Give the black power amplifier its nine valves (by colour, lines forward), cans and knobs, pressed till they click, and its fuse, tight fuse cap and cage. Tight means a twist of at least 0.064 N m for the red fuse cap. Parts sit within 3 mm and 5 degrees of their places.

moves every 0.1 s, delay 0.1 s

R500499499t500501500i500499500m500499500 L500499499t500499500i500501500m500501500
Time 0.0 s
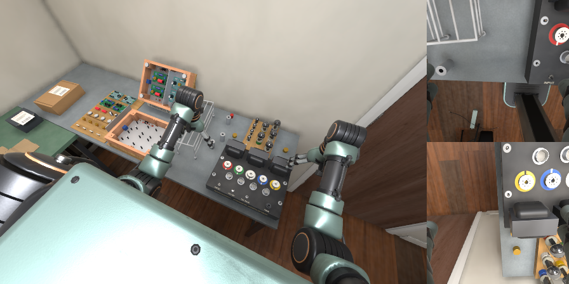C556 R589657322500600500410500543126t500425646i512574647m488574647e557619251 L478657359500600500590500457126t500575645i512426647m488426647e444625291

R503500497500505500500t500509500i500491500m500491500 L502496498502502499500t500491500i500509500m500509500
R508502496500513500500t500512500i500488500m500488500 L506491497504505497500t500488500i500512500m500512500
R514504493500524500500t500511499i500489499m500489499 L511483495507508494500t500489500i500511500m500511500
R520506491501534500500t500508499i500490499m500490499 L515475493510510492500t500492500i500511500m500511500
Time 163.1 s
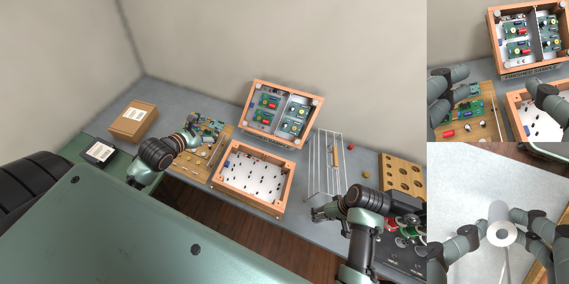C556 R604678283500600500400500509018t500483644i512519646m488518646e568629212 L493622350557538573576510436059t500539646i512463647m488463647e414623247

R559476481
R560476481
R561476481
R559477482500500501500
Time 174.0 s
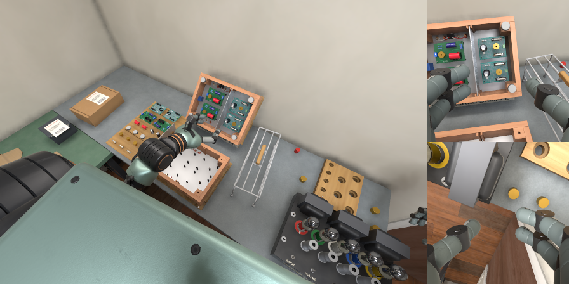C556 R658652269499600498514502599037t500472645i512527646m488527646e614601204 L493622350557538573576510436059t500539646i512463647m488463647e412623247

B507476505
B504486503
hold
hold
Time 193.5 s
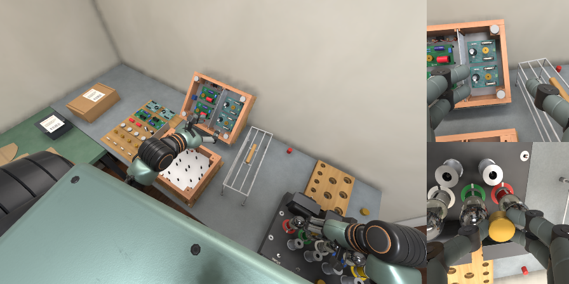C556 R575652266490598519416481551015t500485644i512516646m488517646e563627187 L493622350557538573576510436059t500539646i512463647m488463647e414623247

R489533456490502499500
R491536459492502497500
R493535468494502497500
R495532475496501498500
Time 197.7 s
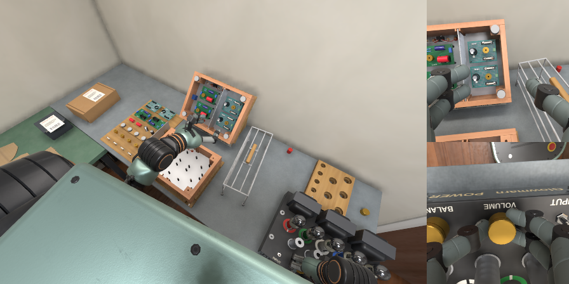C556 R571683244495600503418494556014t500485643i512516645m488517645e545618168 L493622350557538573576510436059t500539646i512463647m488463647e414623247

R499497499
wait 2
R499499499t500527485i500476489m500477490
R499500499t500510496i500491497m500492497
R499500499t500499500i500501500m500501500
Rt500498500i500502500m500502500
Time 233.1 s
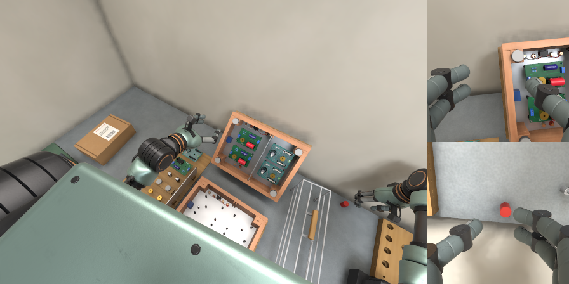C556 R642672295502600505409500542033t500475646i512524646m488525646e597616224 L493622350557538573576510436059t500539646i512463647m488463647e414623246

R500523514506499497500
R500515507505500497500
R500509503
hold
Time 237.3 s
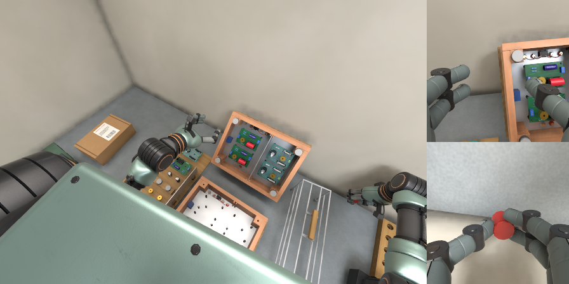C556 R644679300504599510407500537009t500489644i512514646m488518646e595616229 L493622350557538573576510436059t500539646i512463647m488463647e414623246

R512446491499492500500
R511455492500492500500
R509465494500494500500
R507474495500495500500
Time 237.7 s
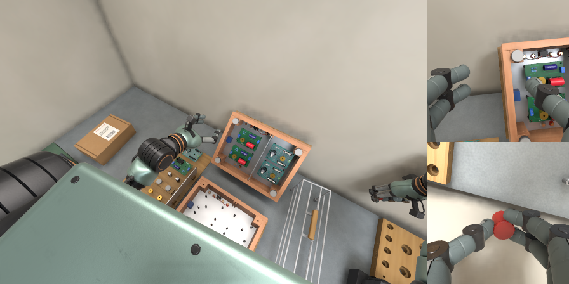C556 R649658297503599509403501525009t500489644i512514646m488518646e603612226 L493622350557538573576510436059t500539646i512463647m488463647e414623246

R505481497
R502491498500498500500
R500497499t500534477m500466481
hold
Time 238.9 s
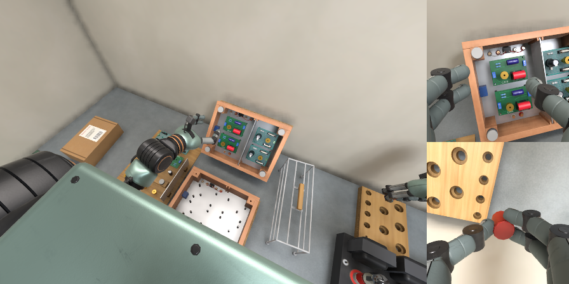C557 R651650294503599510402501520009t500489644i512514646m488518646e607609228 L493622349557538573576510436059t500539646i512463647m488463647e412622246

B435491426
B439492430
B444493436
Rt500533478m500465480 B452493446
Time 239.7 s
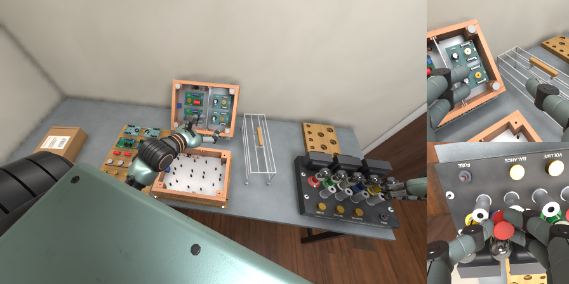C556 R651650296503599511402501520009t500489644i512514646m488518646e607609228 L493622351557537574576510436059t500539646i512463647m488463647e414623249

hold
hold
hold
hold
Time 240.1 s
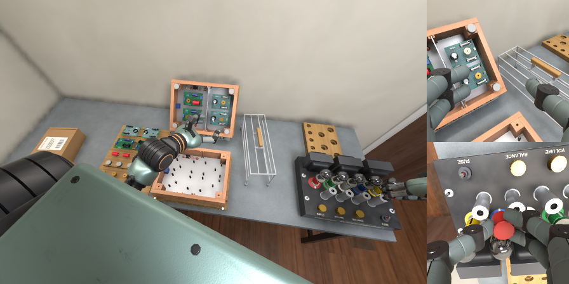C557 R651650295503599510402501520009t500489644i512514646m488518646e606609223 L493623350557538573576510436059t500539646i512463647m488463647e414623245

hold
hold
hold
hold
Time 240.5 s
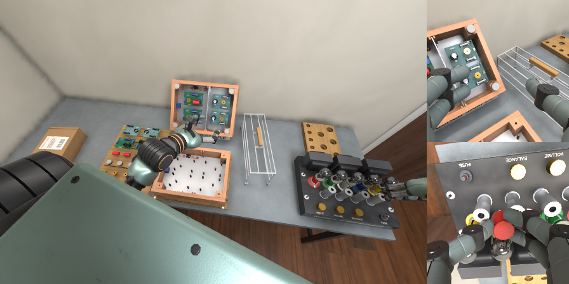C556 R651650296503599510402501520009t500489644i512514646m488518646e606609225 L493622350557538573576510436059t500539646i512463647m488463647e414623247

R500500499
R502503496498498500500
R506508493496496501500
R512515490496494502500
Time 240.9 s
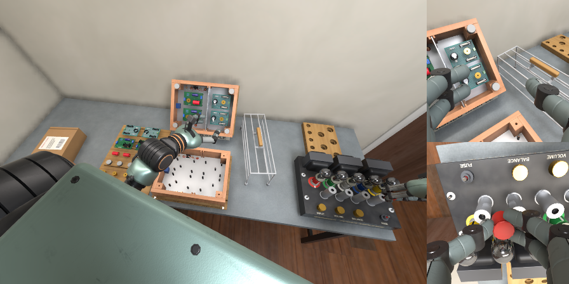C556 R652651295502600508402501518009t500489644i512514646m488518646e606609225 L493622350557538573576510436059t500539646i512463647m488463647e414623246

R518521487496492502500
R521526484498491502500
R522527483502490502500
R518524484506491502500t500533479m500465479
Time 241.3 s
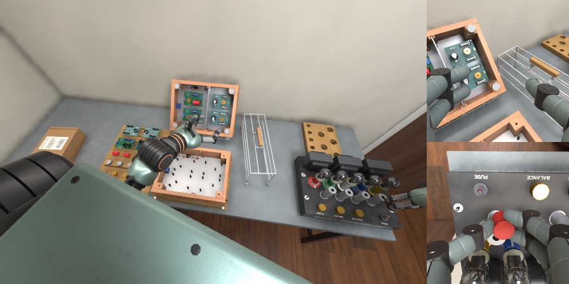C556 R660661289498600504400498507009t500489644i512514646m488518646e608606227 L493622350557538573576510436059t500539646i512463647m488463647e414623246

R514519487507493502500
R509514492506496502500
R505510496505498501500
R501505499
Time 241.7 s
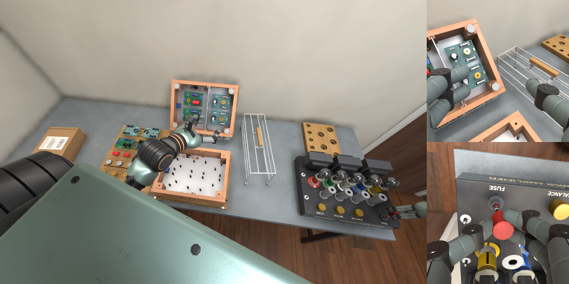C556 R665669285494599512400494498010t500489644i512513646m488517646e611605224 L493622350557538573576510436059t500539646i512463647m488463647e413623247

R499501499
hold
hold
hold
hold
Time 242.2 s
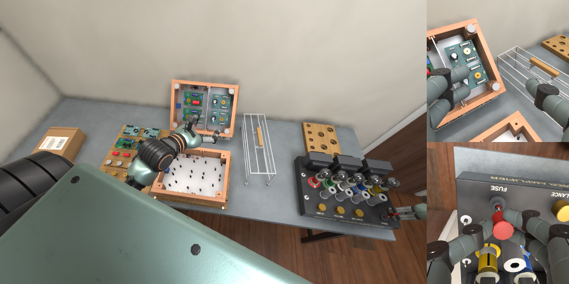C556 R665670285494599514400494497010t500489644i512513646m488517646e611605223 L493622350557538573576510436059t500539646i512463647m488463647e414623246

hold
R498499499
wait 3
R501501500497500499500
R502503500495500499500
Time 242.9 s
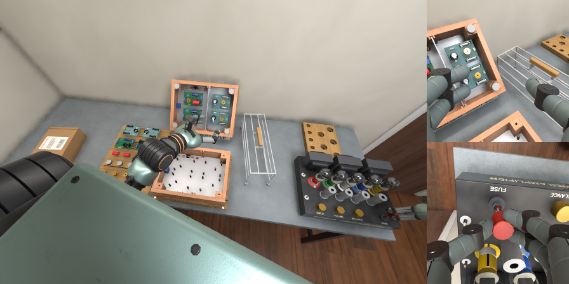C556 R665670285494599514400494497010t500489644i512513646m488517646e611605223 L493622350557538573576510436059t500539646i512463647m488463647e414623246

R501504500496500499500
R499504500
R499505499
R499506499
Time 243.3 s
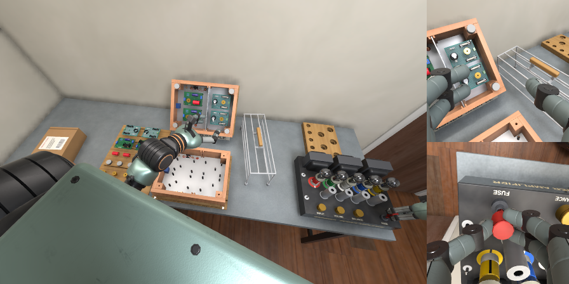C556 R666672285495600509400495498010t500489644i512513646m488517646e610604226 L493622350557538573576510436059t500539646i512463647m488463647e414623246

R499506499
R499506500
R499505500
R499505500
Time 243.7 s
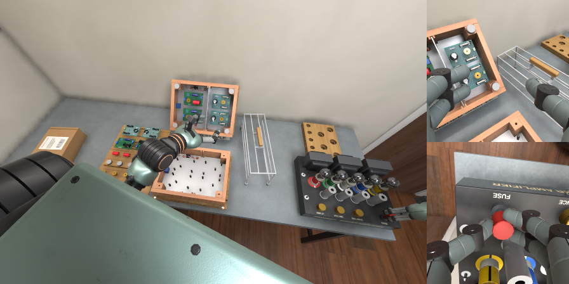C556 R666675285495599509400495498010t500489644i512513646m488517646e610605228 L493622350557538573576510436059t500539646i512463647m488463647e414623246

R498506499
R498507499
R499508499
hold
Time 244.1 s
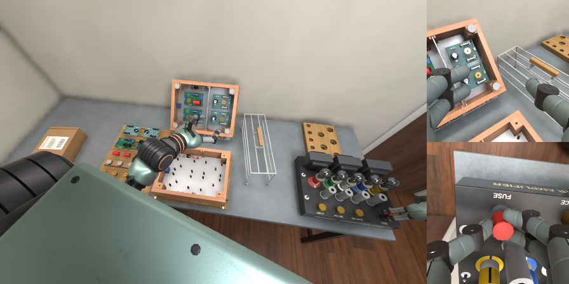C556 R667676285496599509400496498010t500488644i512513645m488517646e610604229 L494622350557537573576510436059t500539646i512463647m488463647e414623247

hold
R498503499
R498499499
R499494499
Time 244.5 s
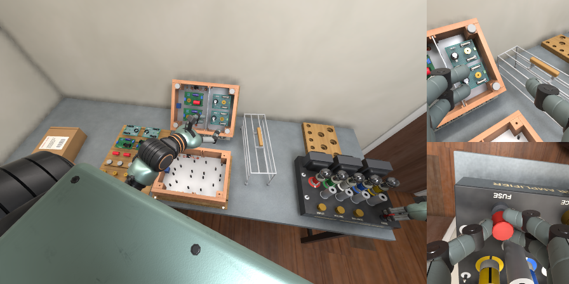C556 R667676285496600509400496498010t500488644i512513645m488517645e611604229 L494622350557538573576510436059t500539646i512463647m488463647e415623247

R499488499
R498484498
R498485498
R498490499
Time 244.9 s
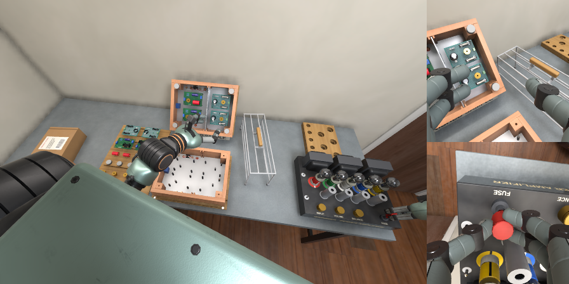C556 R666672285495600509400496498010t500488645i512513645m488517645e610604226 L493622350557538573576510436059t500539646i512463647m488463647e413623246

hold
hold
hold
R500501499497500500500
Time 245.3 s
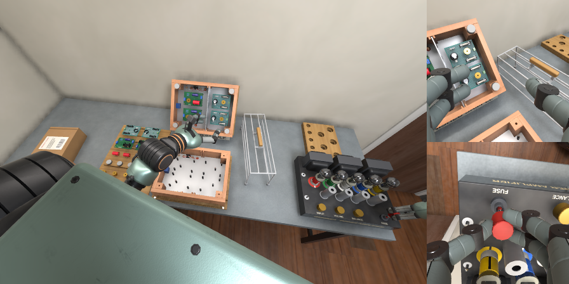C556 R666670285495599509400495498010t500488645i512513645m488517645e610604226 L493622350557538573576510436059t500539646i512463647m488463647e414623246

R500503499495500499500
R499504500496500499500
R499505500
R499505499
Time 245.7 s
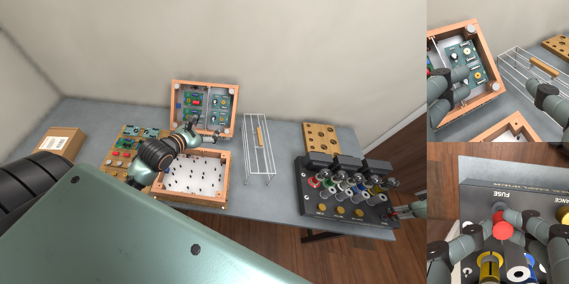C556 R666672285496600504400496498010t500488645i512513645m488517645e610604229 L493622350557538573576510436059t500539646i512463647m488463647e414623246

R499506499
R499506499
R499506500
R499505500
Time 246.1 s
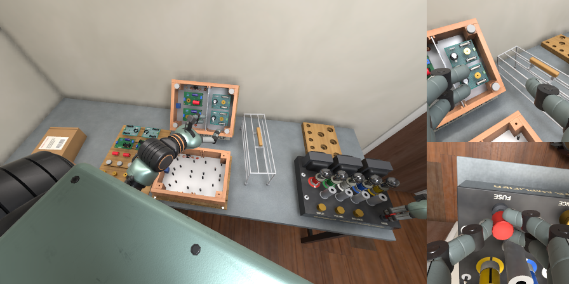C556 R666675285496600504400496498010t500488645i512513645m488517645e609604231 L493622350557538573576510436059t500539646i512463647m488463647e414623246

R499505499
R499505499
R499507500
hold
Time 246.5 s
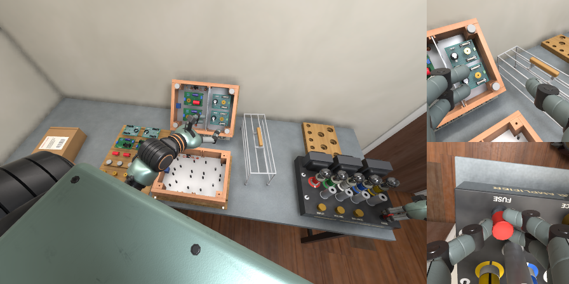C556 R666677285496600504400496498010t500488645i512513645m488517645e610604232 L493622350557538573576510436059t500539646i512463647m488463647e414623247

hold
hold
R500502499500512500500
R499502499500525499500
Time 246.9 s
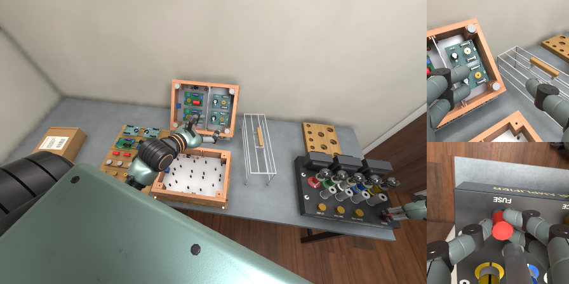C556 R667677285496600503400496498010t500488645i512513645m488517645e610603232 L493622350557538573576510436059t500539646i512463647m488463647e414623247

R499502499501531499500
R499502499501530499500
R500502499500519500500
R500502499500508500500
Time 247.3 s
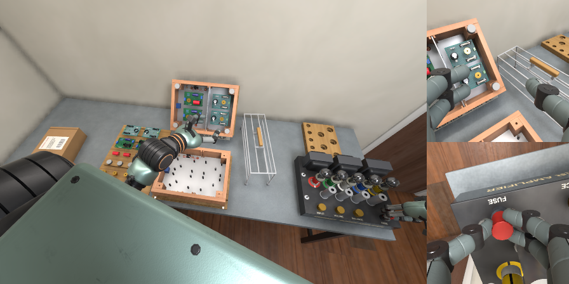C556 R666677285498600505406496535010t500488645i512513645m488517645e609605230 L493622350557538573576510436059t500539646i512463647m488463647e414623247

hold
hold
Rt500526486i500478490m500473486
R500501500t500509496i500492497m500490496
Rt500499500i500501500m500501500
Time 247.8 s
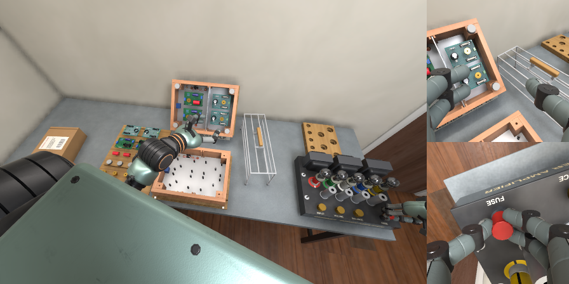C556 R666677285498600505409496541011t500487645i512513645m488517645e609605230 L493622350557538573576510436059t500539646i512463647m488463647e414623247

Rt500498500i500502500m500502500
Rt500497500i500503500m500503500
Rt500497500i500504500m500503500
Rt500490500i500508501m500507501
Rt500492500i500509501m500507501
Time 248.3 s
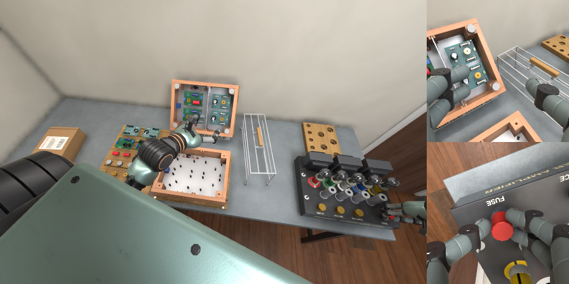C556 R666678285498600505409496541018t500484645i512517646m488520646e609605229 L493622350557538573576510436059t500539646i512463647m488463647e414623247

Ri500508501m500503501
Ri500502500m500499500
hold
Ri500498500m500498500
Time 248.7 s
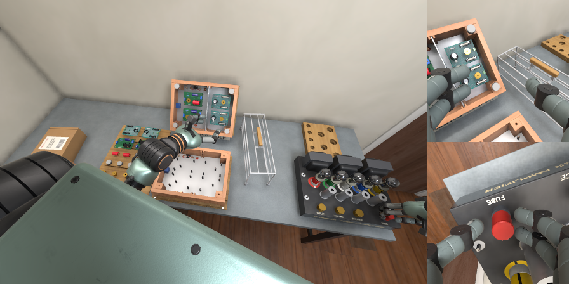C556 R666678284498600505409496541032t500476645i512525647m488525647e608605229 L493622350557538573576510436059t500539646i512463647m488463647e414623246

hold
hold
R499497499500498500500
R498491500500487499500
R497486501499475498500
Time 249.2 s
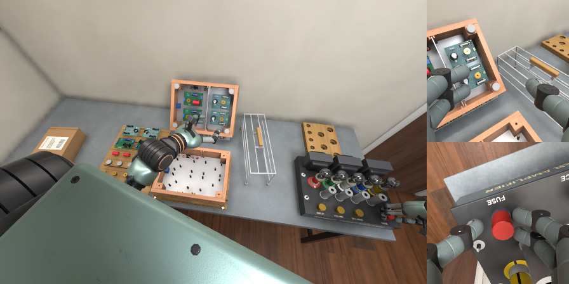C556 R666677284498600505408496539030t500476645i512523646m488524647e608605229 L493622350557538573576510436059t500539646i512463647m488463647e414623246

R498488502499469498500
R498493501498468498500
R499500501498467499500
R499505500499468499500
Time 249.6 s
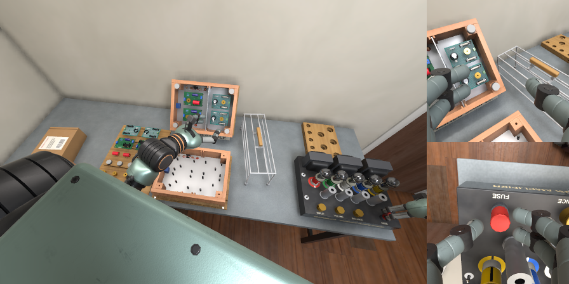C556 R665674285499600502400500496030t500476645i512523646m488523647e609605229 L493622350557538573576510436059t500539646i512463647m488463647e414623246

R499507500499467499500
R498505500499469499500t500503500i500496500m500496500
R499501500499480499500t500504500i500495500m500495500
Rt500504500m500495500
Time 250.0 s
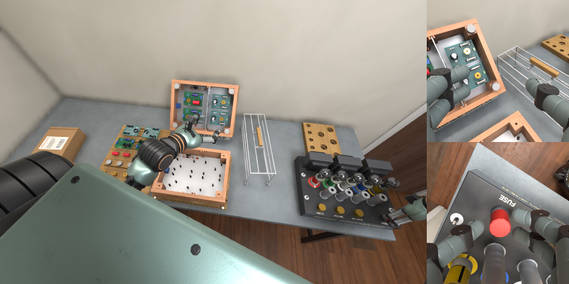C556 R665676285500600500411500454027t500477645i512522646m488522647e608605231 L493622350557538573576510436059t500539646i512463647m488463647e414623246

R499499499500499500500t500504500i500495500m500495500
Rt500504500i500495500m500495500
Rt500504500i500495500m500495500
Rt500504500i500495500m500500499
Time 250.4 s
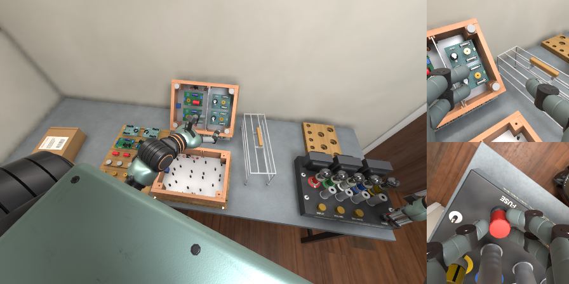C556 R665677285500600500413500451017t500482645i512516647m488517647e608605232 L493622350557538573576510436059t500539646i512463647m488463647e414623246

Rt500500501i500499500m500499500
Rt500515494i500489495m500487495
Rt500526485i500479490m500477490
Rt500528484i500478489m500476489
Rm500476489
Ri500480491
